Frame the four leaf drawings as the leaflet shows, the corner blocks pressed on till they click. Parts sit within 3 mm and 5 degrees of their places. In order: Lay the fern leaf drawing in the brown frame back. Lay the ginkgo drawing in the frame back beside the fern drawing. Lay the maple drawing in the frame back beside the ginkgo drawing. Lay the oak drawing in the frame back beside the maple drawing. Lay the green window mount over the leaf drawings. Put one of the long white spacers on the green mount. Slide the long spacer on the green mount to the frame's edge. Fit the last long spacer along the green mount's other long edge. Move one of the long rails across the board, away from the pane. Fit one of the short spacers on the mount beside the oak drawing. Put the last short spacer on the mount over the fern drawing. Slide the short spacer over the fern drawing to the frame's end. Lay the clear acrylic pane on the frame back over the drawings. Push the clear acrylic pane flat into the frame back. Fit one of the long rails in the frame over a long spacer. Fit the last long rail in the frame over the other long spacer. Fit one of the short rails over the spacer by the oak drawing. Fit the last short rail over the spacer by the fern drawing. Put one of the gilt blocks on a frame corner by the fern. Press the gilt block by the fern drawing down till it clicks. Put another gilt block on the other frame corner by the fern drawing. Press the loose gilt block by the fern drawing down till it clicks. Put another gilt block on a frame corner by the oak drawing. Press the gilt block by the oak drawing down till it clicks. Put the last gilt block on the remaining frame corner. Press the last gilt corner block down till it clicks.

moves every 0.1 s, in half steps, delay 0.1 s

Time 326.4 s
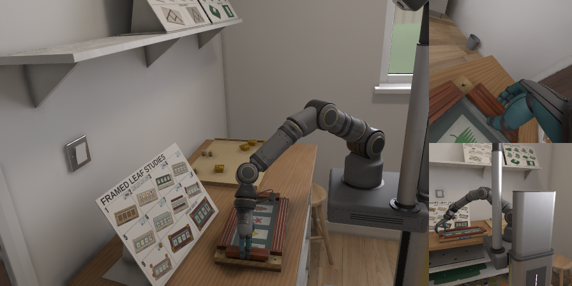C521 R508660453501600499474499403028t513518604i517558605m504559605e575582515

R501508503
hold
hold
hold
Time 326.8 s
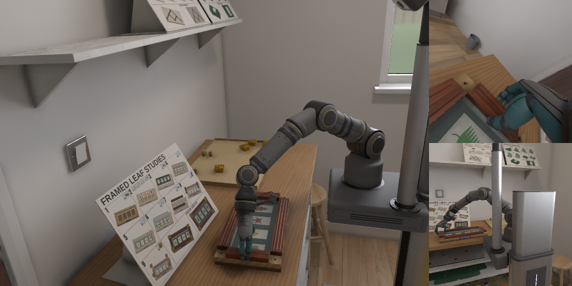C521 R509662454501600499474499403028t513518604i518559605m503559605e574582515

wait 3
Rt501514497i500490498m500495499
Rt500501500i500499500m500499500
Rt500499500i500501500m500501500
Rt500499500i500502500m500502500
Rt500499500i500502500m500502500
Rt500498500i500502500m500503500
Rt500492500i500507500m500508500
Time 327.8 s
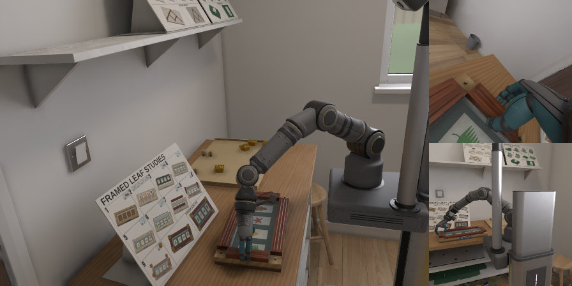C521 R509662454501600499474499403033t513516605i518561606m503562606e574582515

Rt500490500i500511500m500511500
Rm500508500
Rt500496500
hold
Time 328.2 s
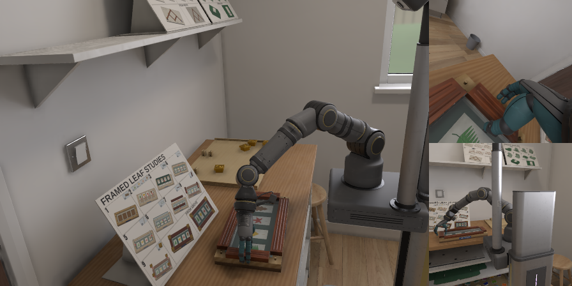C521 R509662454501600499474499403052t513507605i518571606m503571606e574582515

hold
R500484504
R499460506500502500500
R495446531500508500500
R492452568500518500500
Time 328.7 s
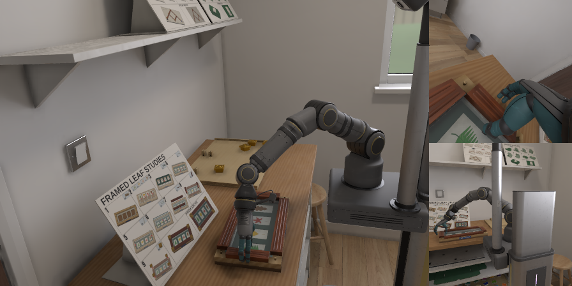C521 R508660454501600499474499404054t513506605i518573606m503572606e575581515

R486466605500528500500
R483478626500534500500
R481484634500536500500
R481486634500536500500
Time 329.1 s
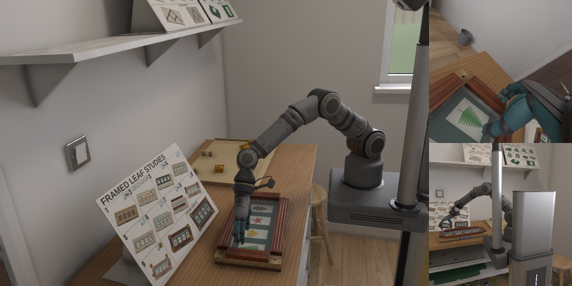C521 R506653468500600499461499408055t513506605i518573606m503572606e579573522

R481488634501536498500e524468537
R481488634501536498500
R483488635501536498500
R483488635500536500500
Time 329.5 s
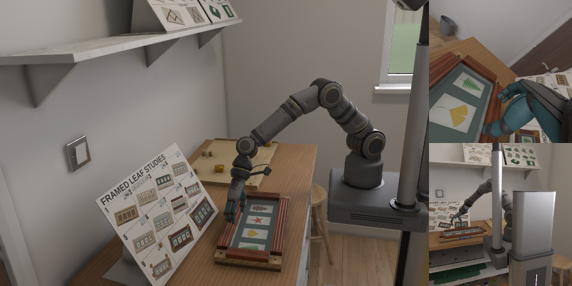C521 R503651490500600499443499418055t513506605i518573606m503572606e583567529

R482488637502536501500
R483490635502536501500
R484492636503536499500
R484492636500536500500
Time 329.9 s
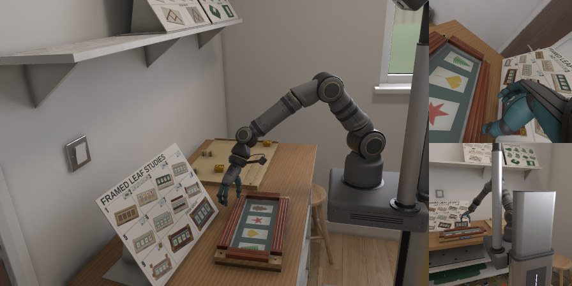C521 R500649512500600499427499432055t513506605i518573606m503572606e585564536

R486494637500536500500
R486494637500536500500
R487494635500536500500
R487496635500534500500e492508520
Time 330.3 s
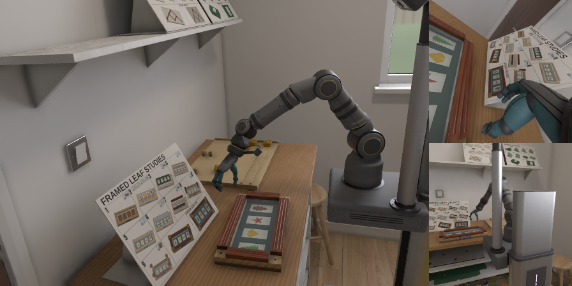C521 R497648535500600499414499449055t513506605i518573606m503572606e586564541

R487498635500534500500
R487498635503534499500
R489498636503536499500
R491498637502536501500
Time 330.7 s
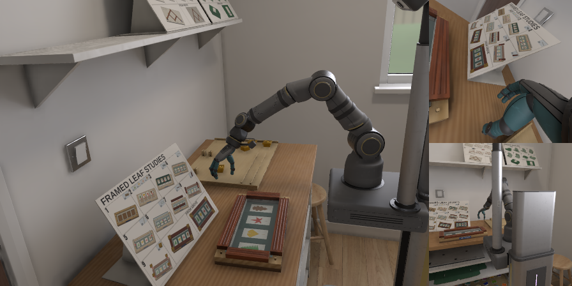C521 R495648557500600499406500467055t513506605i518573606m503572606e584565545

R491498637500534500500
R489498636500534500500
R489500636500534500500
R490500634502534501500
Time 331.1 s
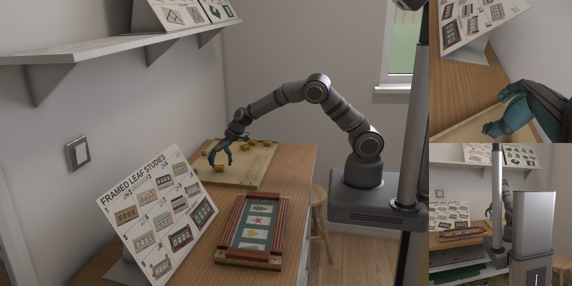C521 R493647580500600500401500486055t513506605i518573606m503572606e581569550

R492504631502534501500
R492512622502532501500
R494524596500526500500
R495538558
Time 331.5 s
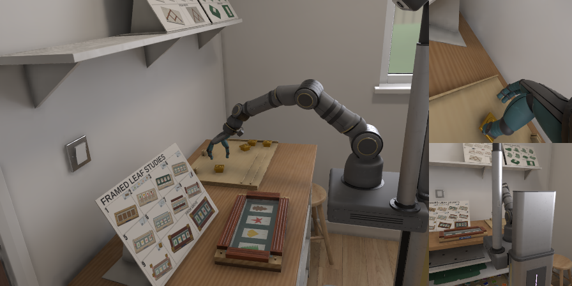C521 R491648601500600500400500506055t513506605i518573606m503572606e576576557

R498538526
R501526507
hold
hold
